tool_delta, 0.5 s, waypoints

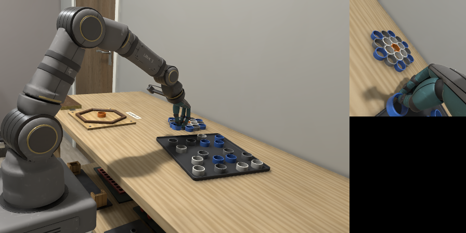R 50 322 991, 0 100 1, 70 -1 72, 0, tips 13 34 104, 17 44 105, 3 43 104. Base. Camera 374, 3 28 96, 100 -10 0

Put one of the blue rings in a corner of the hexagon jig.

R620435490498501468500t501508497i500494498m500498499 B500500500
